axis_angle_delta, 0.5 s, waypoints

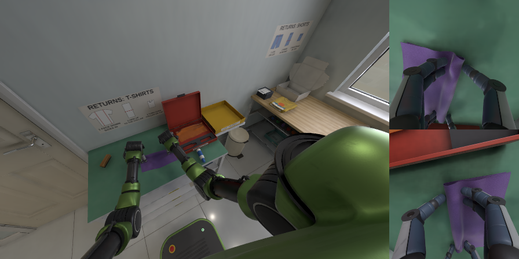R 661 -91 798, 0 0 -100, -100 5 0, 30, tips 0 -25 145, 12 21 146, -12 24 146. L 670 96 798, 0 0 -100, 100 9 0, 30, tips 0 25 146, 12 -20 146, -12 -24 146. Base. Camera 105 -34 1615, 59 -29 -75, -43 -90 0

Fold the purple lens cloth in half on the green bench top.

right position: -0.9 0.0 -0.2; rotation: -0.05 1.00 0.00 3.1; gripper: 1.7; thumb: 0.0 0.8 0.0; index: 0.0 -0.4 0.2; middle: 0.0 -0.8 0.1
left position: -0.9 0.0 -0.2; rotation: -0.03 1.00 -0.01 3.2; gripper: 2.0; thumb: 0.0 -0.5 0.0; index: 0.0 0.2 0.1; middle: 0.0 0.4 0.1
base: 0.0 0.0 0.0
